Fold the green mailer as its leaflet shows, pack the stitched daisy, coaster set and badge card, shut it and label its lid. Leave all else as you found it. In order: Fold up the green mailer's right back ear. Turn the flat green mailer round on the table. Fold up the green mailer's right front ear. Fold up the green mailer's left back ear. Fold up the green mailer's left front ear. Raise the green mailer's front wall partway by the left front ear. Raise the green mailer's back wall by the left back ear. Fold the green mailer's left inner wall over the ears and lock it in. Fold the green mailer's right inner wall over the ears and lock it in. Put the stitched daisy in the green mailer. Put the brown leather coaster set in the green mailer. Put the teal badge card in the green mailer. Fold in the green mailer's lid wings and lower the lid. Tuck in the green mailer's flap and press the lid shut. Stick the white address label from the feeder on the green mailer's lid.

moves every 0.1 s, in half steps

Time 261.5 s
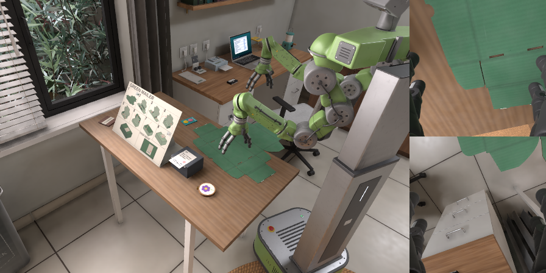C537 R593677619496600500409496460126t518426647i518574647m482574647r482426647e658638565 L552708511498600499591503542126t518574647i518426647m482426647r482574647e626671481

R511470494507500507500e483466538 L505500497
Re482466535
hold
hold
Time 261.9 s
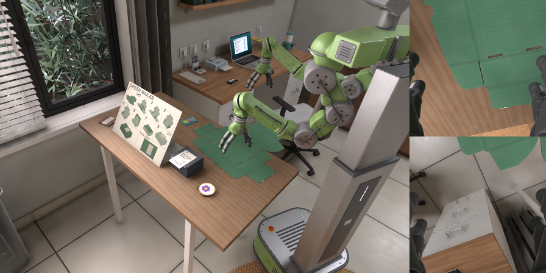C537 R594679619497600500409498459126t518426647i518574647m482574647r482426647e658637565 L552708510498600499591502542126t518574647i518426647m482426647r482574647e627670480

R512474492504498504500
R512474492
hold
hold
L501504493
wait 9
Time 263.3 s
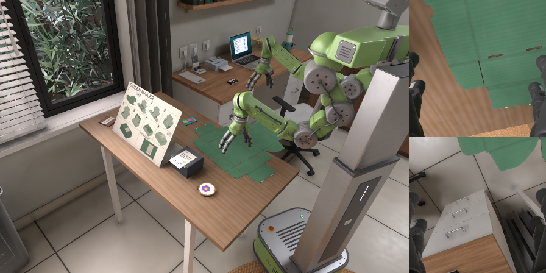C537 R594679619497600500409498459126t518426647i518574647m482574647r482426647e658637565 L552708510498600499591502542126t518574647i518426647m482426647r482574647e626670480

R515474492 L501504496i500501500m500501500
R539478486t500506500i500494500m500494500r500506500 L502506510501506499500t500494500i500506500m500506500r500494500
R565482480t500512500i500489500m500489500r500511500 L505510528503512497500t500488500i500512500m500512500r500488500
R582488476t500511500i500489500m500489500r500511500 L509516556503522497500t500489500i500511500m500511500r500489500
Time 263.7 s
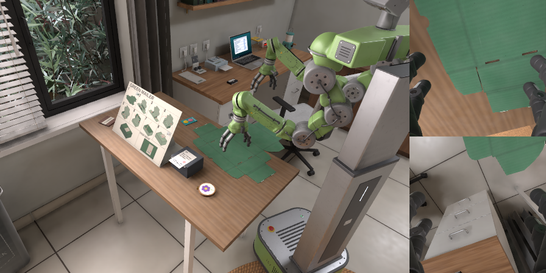C537 R601680617497600501409497459114t518435647i518565647m482565647r482435647e662640563 L552709515499600500593501536113t518565647i518435647m482435647r482565647e625670481

R585494473t500509499i500489499m500489499r500510499 L511520582501532499500t500491500i500511500m500511500r500489500
R585502473503500500500t500506500i500489500m500489500r500511500 L512518596501538499500t500494500i500511500m500511500r500489500
R585514471500500497500t500505500i500489500m500489500r500511500 L511510600503538500500t500495500i500511500m500511500r500489500
R587524468498498496500t500505500i500488500m500488500r500512500 L509504601503538500500t500495500i500511500m500511500r500489500
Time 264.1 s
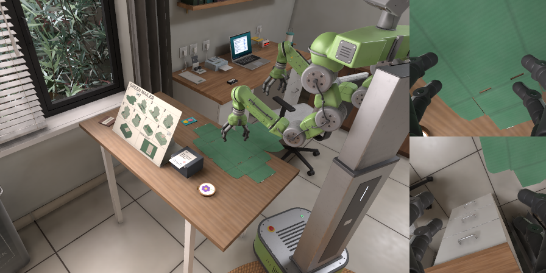C537 R617683614497600501409498459092t518444647i518552647m482552647r482448647e674646557 L553712537500600499599500510092t518556647i518449647m482449647r482552647e618672485

R590528465498498496500t500507500i500489497m500489497r500511497 L512502601503538500500t500493500i500511497m500511497r500489498
R593534462497500495500t500508500i500489492m500489492r500511492 L517498598503538500500t500492500i500511493m500511493r500489493
R595542459494500492500t500509500i500487486m500487486r500513486 L525492589503538500500t500491500i500512487m500512487r500488487
R597548457t500509497i500489487m500489487r500511487 L543480572501538501500t500491497i500511487m500511487r500489486
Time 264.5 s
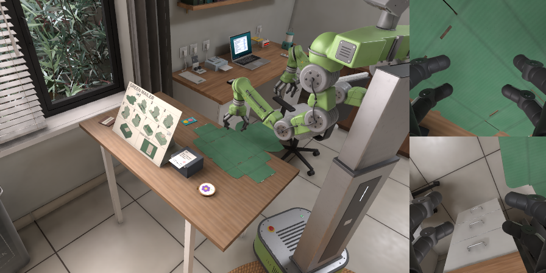C537 R633687610498600500409499458065t518454647i518534636m482534636r482465636e686651550 L557711558500600499598499483065t518546647i518465637m482465637r482535637e610671494

R595548456494498492500t500509493i500496493m500496493r500504493 L561472554501538501500t500491493i500504493m500504493r500496493
R595548453t500509489i500498497m500498497r500502497 L576468538501540499500t500492490i500502496m500502496r500497496
R596552451t500510487 L584466526500538497500t500490487i500501498m500501498
R593550452491500492500t500511496i500493497m500493497r500508497 L586466523500538497500t500489495i500507497m500507497r500493497
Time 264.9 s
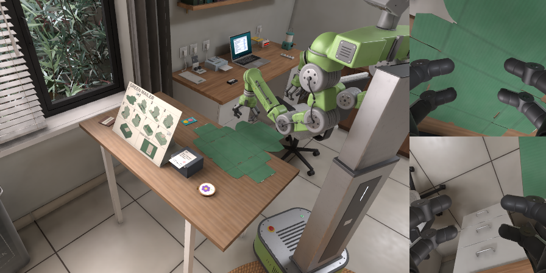C537 R649690607499600501409499458048t518468633i518531631m482531631r482469631e696654542 L572702568500600500590500456048t518533634i518469631m482469631r482531631e612666498

R592548453t500498502i500500499m500500499r500501500 L590474518497538497500t500502501i500500499m500500499r500500499
R591546455t500499498i500501500m500501500r500499500 L590478516496538496500t500502499i500499500m500499500
R584542457t500502498i500496499m500496499r500504499 L586484509494542495500t500499497i500501500m500501500r500499500
R557534462494500495500t500510496i500486495m500486495r500514494 L556500494494566495500t500492497i500511496m500511496r500489496
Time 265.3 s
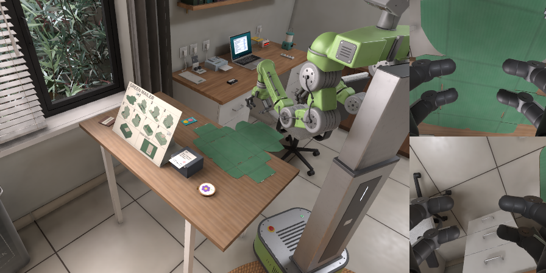C537 R662693604500600500409500458045t518468633i518529630m482529630r482471630e705656534 L586695575500600500575500434046t518533633i518470630m482470630r482530630e615659500

R529528470t500501498i500502501m500502501r500498501 L527518478494592495500t500499498i500499501m500499501r500501501
Rr500493502 L510526471494604495500t500501498
L508528470495606493500i500493502m500493502r500507502
L508526470497606495500
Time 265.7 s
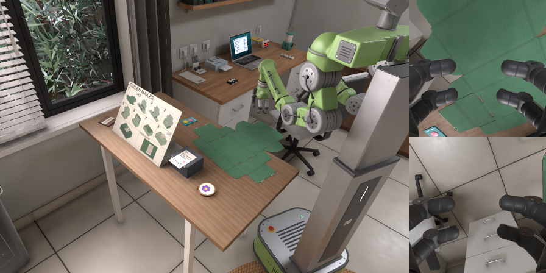C537 R664694603501600499409500458045t518470631i518530631m482530631r482470630e706656533 L588694576501600499503499400045t518531631i518470631m482470631r482530631e616655499

L511526470496606496500
L511526470496606496500
L511528470494606495500
L511530467494606495500e483500546
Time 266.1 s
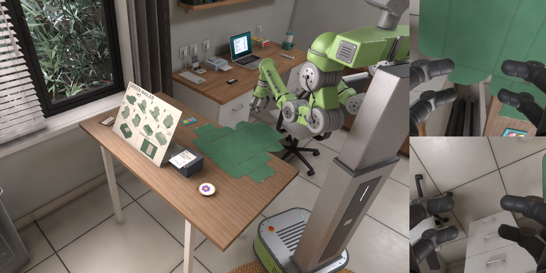C537 R664694603501600499409500458046t518469631i518531631m482531631r482470630e706656533 L588693576501600499432500427046t518531631i518469630m482469630r482531631e616651498

L512532465494600495500e483510546
L512532465493564496500e483512546
hold
hold
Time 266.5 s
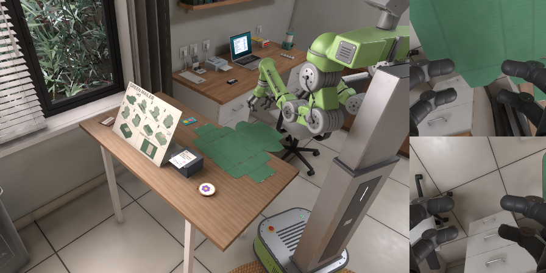C537 R664694603501600499409500458046t518469631i518531631m482531631r482470630e706656533 L588693576501600499410500457046t518531631i518469630m482469630r482531631e616651499

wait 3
R513520479
R512518481
hold
hold
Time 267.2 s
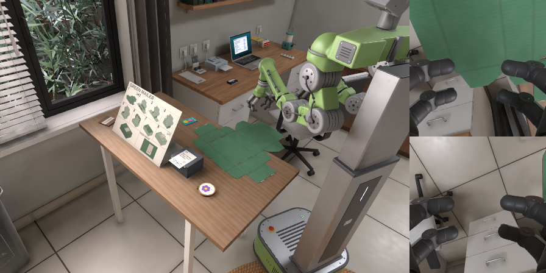C537 R664693604501600499409500458046t518469631i518531631m482531631r482470630e705656534 L588693576501600499410500457046t518531631i518469630m482469630r482531631e616651499

hold
B499501501
B494504506
B484509514
B473515524
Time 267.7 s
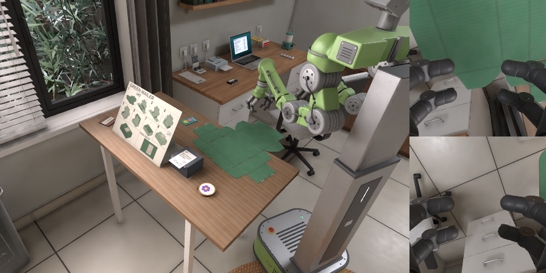C537 R662694602500600499410500456046t518469631i518531631m482531631r482469630e704656531 L586693573501600499410500455046t518531631i518469630m482469630r482531631e616651494

R513520464 B463520533
R513526464 L510540453 B451524546
R493528478 L494548465 B435521565
R464506490503500497500 L472534475498500496500 B426518572
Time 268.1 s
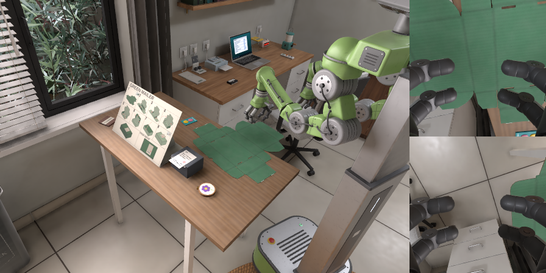C537 R652697579501600496415499447046t518469631i518531631m482531631r482469630e696657514 L579696543501600495415498447046t518531631i518469630m482469630r482531631e611653468

R462482485 L474508472 B432523563
R481482486507500501500 B440531553
R491494508503500503500 L509526484497500497500 B443537547
R498514541497500503500 L497506546500500503500 B446538540
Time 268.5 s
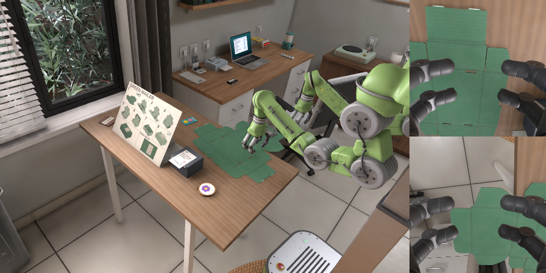C537 R634690535501600503426503433046t518469631i518531631m482531631r482469630e689657492 L571695486503600500426502433046t518531631i518469630m482469630r482531631e616654431

R501522568 L489488579500502506500 B457527540
L490492566 B467517534
R500506521 L496494526 B476510525
B485507517
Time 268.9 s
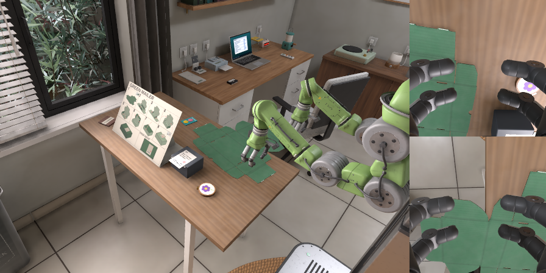C537 R626694522501600499432500426046t518469631i518531631m482531631r482469630e684657477 L567694468501600499432500427046t518531631i518469630m482469630r482531631e616653412

B493503508
R497502500501500501500
hold
hold
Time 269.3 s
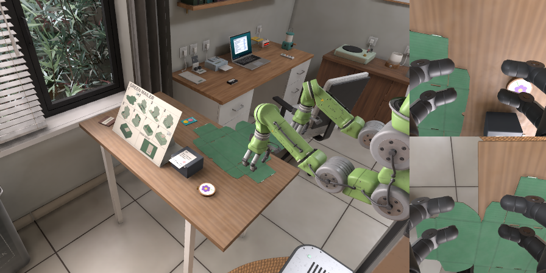C537 R626693518500600500433500425046t518469631i518531631m482531631r482469630e685657475 L567693463501600500433500426046t518531631i518469630m482469630r482531631e617653409

hold
hold
R501500493
hold
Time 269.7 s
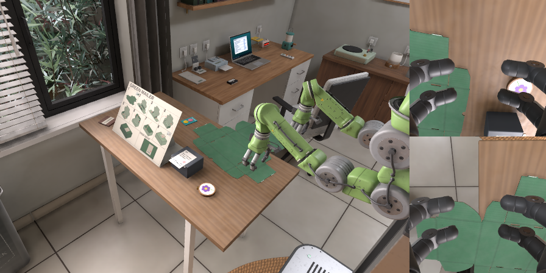C537 R626692518500600501433500425046t518469631i518531631m482531631r482469630e685657475 L567693463500600500433500426046t518531631i518469630m482469630r482531631e617652409

hold
hold
hold
R501508499 L501508499
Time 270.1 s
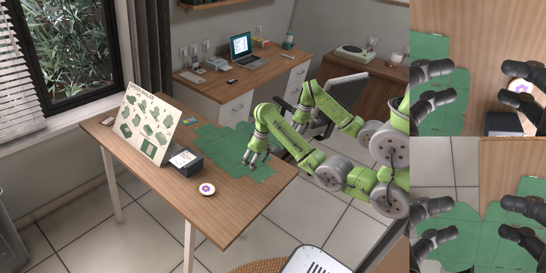C537 R626692518500600500433500425046t518469631i518531631m482531631r482469630e685657475 L567693463500600500433500426046t518531631i518469630m482469630r482531631e617652409

R501522499e499508501 L501522499e499510501
R500538500e499524501 L501536499e499524501
R500544500e499530501 L500542500e499532501
R500536500e499524501 L500536500e499526501
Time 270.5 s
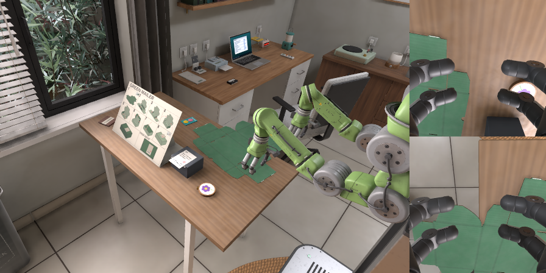C537 R626699518500600500433500425046t518469631i518531631m482531631r482469630e685663475 L567699463501600500433500426046t518531631i518469630m482469630r482531631e617658409

R501522499e499510501 L501522499e499512501
hold
hold
hold
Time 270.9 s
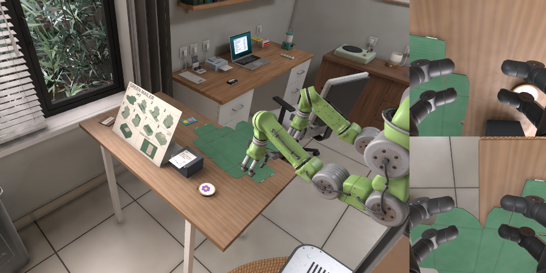C537 R626701518500600500433500425046t518469631i518531631m482531631r482469630e685666475 L567702463500600500433500426046t518531631i518469630m482469630r482531631e617661409

hold
R490514499503484500500 L498526538t500501500i500501500m500501500r500499500
R479524500506470500500e494490498 L498550575t500495500i500507500m500507500r500493500
R473530503508462499500e490494499 L496560595t500490500i500512500m500512500r500488500e481506537
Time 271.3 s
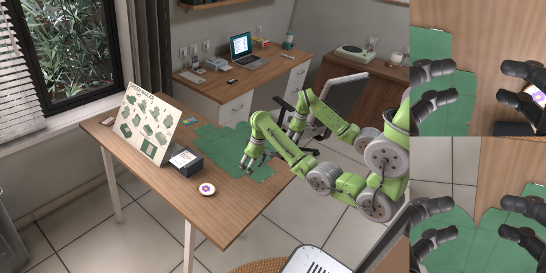C537 R623704518500600503445502417046t518469631i518531631m482531631r482469630e684666475 L566708473501600499433500426040t518528631i518472630m482472630r482527631e614663414

R475530502507462501500 L495560594t500488500i500511500m500511500r500489500
R476528500507462501500 L497558594t500498499i500502499m500502499r500497499
R476528500507462501500 L497556594t500494497i500510495m500510495r500490495
R477528501508462499500 L497558591t500501500i500502500m500502500r500498500
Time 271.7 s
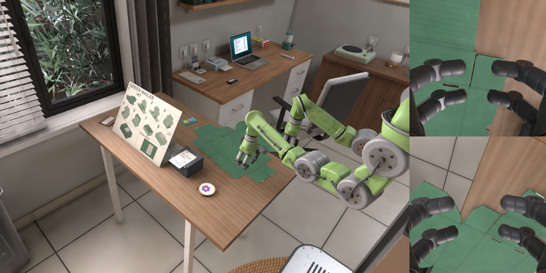C537 R617710519499600508470507405046t518469631i518531631m482531631r482469630e682669475 L565720493501600498433499426020t518519629i518483628m482483628r482517628e608663428

R477528501507462501500 L497560588t500499501
R476528500507464501500 L498572565t500500501i500502501m500502501r500498501
R477528501507464501500 L498580538t500492496i500512494m500512494r500488494
R476526500507462501500 L501564517t500498500i500501500m500501500r500499500
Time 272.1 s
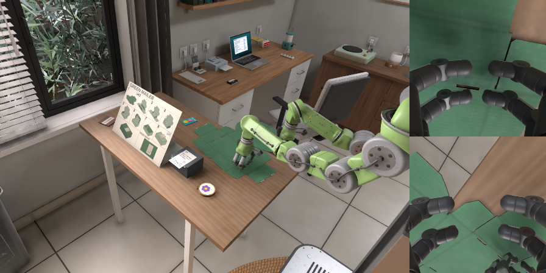C537 R612715520496599512497512401046t518469631i518531631m482531631r482469630e680671475 L564735504501600498433500426011t518515628i518489627m482489627r482511627e604663440

R476526500507462501500 L500536506i500496502m500496502r500505502
R476528500510462501500 L501520501
R477528501509462502500 L500518500i500496502m500496502
R477528501507462501500 L500524500t500501502m500497502r500503502
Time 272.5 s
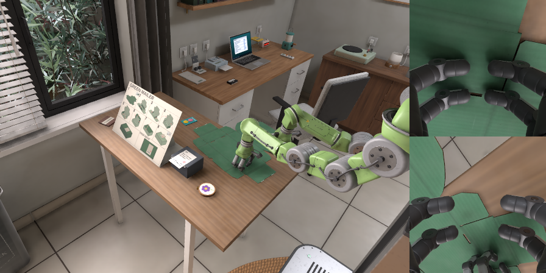C537 R607721520492598516525517405046t518469631i518531631m482531631r482469630e679673475 L564737505500600500433500426017t518517629i518484629m482484629r482516629e604664441

R473528503507464501500 L500528497t500501502i500497502m500496502r500504502
R472528505507464501500 L500530497i500496503r500504503
R475532504508462499500 Lt500502503m500495503
R475530504508462499500 Lt500502504i500495504r500505504
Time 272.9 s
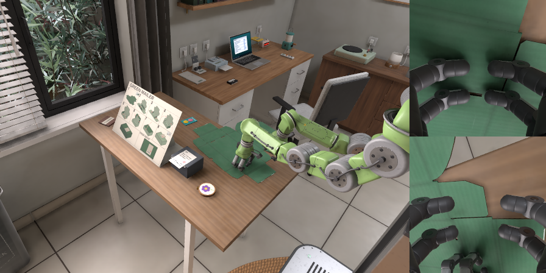C537 R602726520488597519550522416046t518469631i518531631m482531631r482469630e678674475 L564737505500600501433500426017t518517628i518484629m482484629r482516629e604664441

R475528504507466501500
R483518504504478501500 Li500494504m500494503r500506504
R492508503 Lt500503505m500494504
Li500493505m500494504r500507505
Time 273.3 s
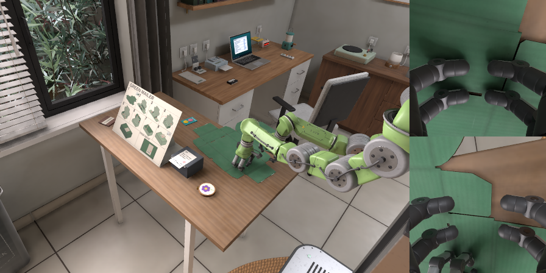C537 R599728520485597519560525424046t518469631i518531631m482531631r482469630e677675475 L564737505500600501433500426017t519517629i518484629m482483630r482516629e603664441

hold
Lt500504505m500494504r500508505
Li500493505m500494504
R499506501
R499510501 Lt499505505i500492505m500494504r500508505
R499512501
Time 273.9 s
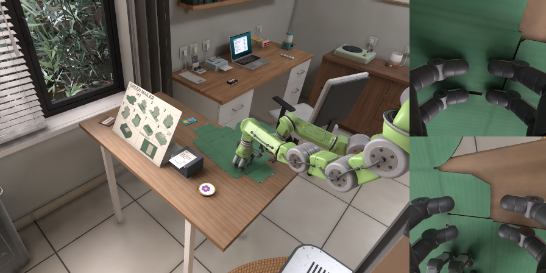C537 R599729520484597519560525424046t518469631i518531631m482531631r482469630e677676475 L564737505500600501433500426018t518517630i518483630m482482630r482517630e603664441

Lr500508505
Lt500505505i500492505m500494504r500508505
Lr500509505
Li500491505m500493504
R496510504 Lt500505505
R493522507
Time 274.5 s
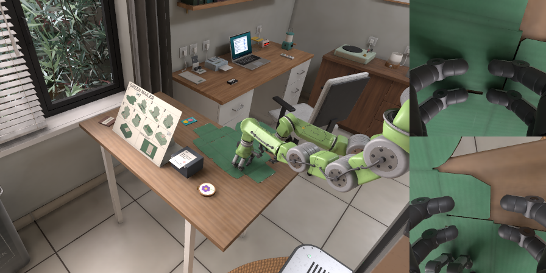C537 R599730521484597519560525424046t518469631i518531631m482531631r482469630e677676475 L564737506500600501433500426019t518517631i518482631m482482631r482518631e603664441

R494532510 Lt500506505
R494536510 Lr500508504
R491530513500498500500 Li500491504
R487518518 Lm500494503
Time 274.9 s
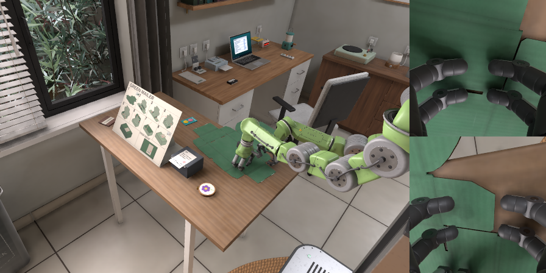C537 R598736523485597519561525425045t518469631i518531631m482531631r482469630e676677476 L564737506500600501433500426020t518518631i518482631m482481631r482519631e603664441

R486506519
R489506512
R493502507 Lm500495503
R495496506
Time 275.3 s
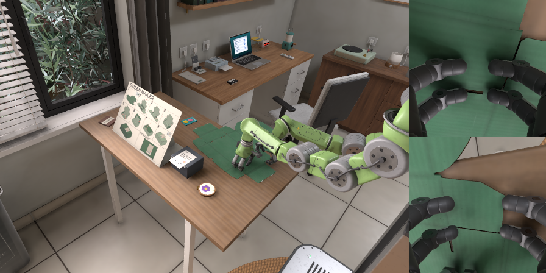C537 R596735524485597519561524425047t518469631i518532631m482533631r482469630e674676477 L564737506500600501433500426021t518518631i518481631m482481631r482519631e603664441

R495488506 Lt500506505i500493504r500507504
R493482505
R492478506i500497499m500497499
R491476510 Lm500496503r500506504
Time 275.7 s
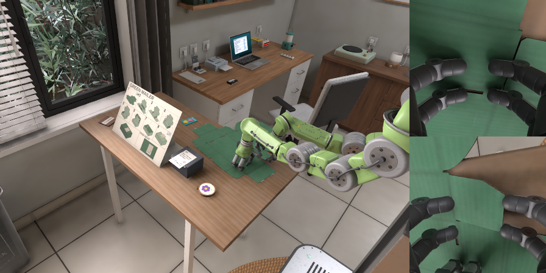C537 R596731525485597519561524425047t518469631i518533631m482533631r482469630e673675478 L564737506500600501433500426021t519518631i518481631m482481631r482519631e603664441

R488474513m500496499 Lt500507505
R487474515i500497499 Li500494504
R483474519i500497499m500496499 Lm500496502
R478474525 Lt499507504r500505503
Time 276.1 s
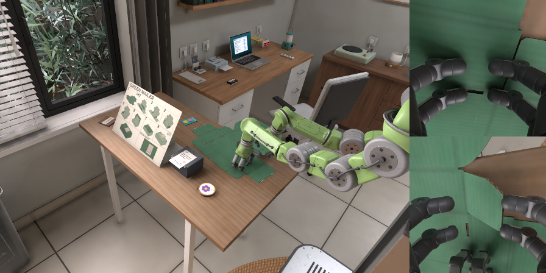C537 R594725528484597519561524425046t518469631i518531630m482532630r482469630e671673479 L564737506499600501433500425021t519518631i518481631m482481631r482519631e603663441

R472478531m500495499 Lm500497502
R467482540i500497500 Li500495504
R462492546 Lr500504503
R458504554 Lt500505503i500497502m500499501r500502502
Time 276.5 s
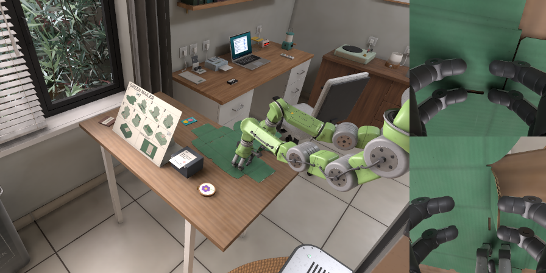C537 R587719536484597519561524425042t518469631i518527628m482528628r482469630e664668485 L564737506499600501433500425022t518518631i518481631m482481631r482520631e603663441

R458518554i500501502m500499502 Lt500499500i500503499m500504498r500496499
R462534549i500504503m500501503 Lt500496498i500507497m500508496r500492497
R469546542i500506504m500504504 Lt500495498i500510496m500509496r500491496
R473550537i500505502m500504503 Lr500493498
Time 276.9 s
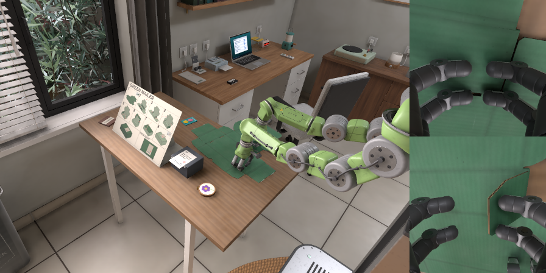C537 R579725545485597518561524425044t518469631i518530631m482528631r482469630e654664492 L563738505500600500433500426011t518515626i518488626m482488627r482513627e603664441

R478548531i500502500m500504502 Li500504500m500503500
R483548522 Lt500500503i500499502m500499502r500500502
R488538513 Lt500501504i500497503m500497503r500503503
R493522507 Lt500502504i500495503m500496503r500504503
